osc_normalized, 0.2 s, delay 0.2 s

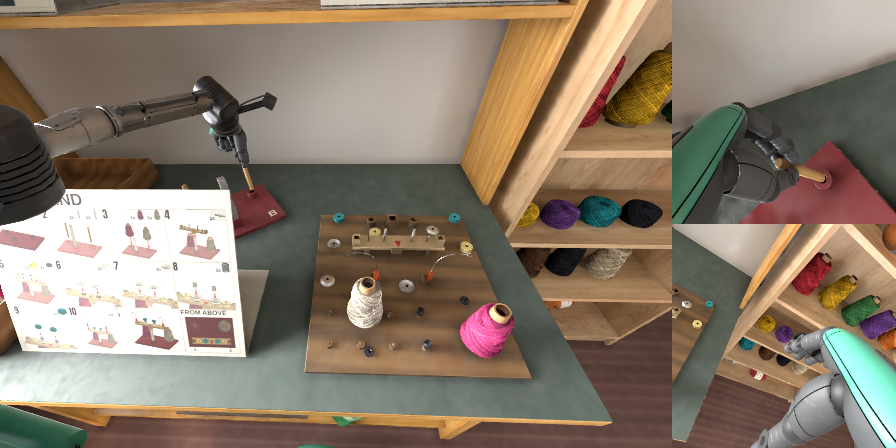R 353 -371 435, 0 1 -100, 100 0 0, 96, tips 15 -12 123, 21 106 124, 4 106 125, -13 107 122, -28 104 102. L 689 403 136, 0 0 -100, -82 -57 0, 2, tips 15 -38 124, 24 -54 125, 6 -57 126, -10 -43 56, -22 -42 51. Base. Head 12 39. Camera 126 18 508, 70 17 -70, 21 -98 -2

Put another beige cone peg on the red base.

[0.000, 0.000, 0.000, 0.000, 0.000, 0.000, -1.00, 0.000, 0.000, 0.000, 0.000, 0.000, 0.000, 0.000, 0.000, 0.000, 0.000, 0.000, 0.000, 0.000, 0.000, 0.000, 0.000, -0.006, -0.003, 0.044, -0.003, 0.017, 1.00, 0.000, 0.000, 0.000, 0.000, 0.000, 0.000, 0.000, 0.000, 0.000, 0.000, 0.000, 0.000, 0.000, 0.000, 0.000, 0.000, 0.000, 0.000, 0.000, 0.000]
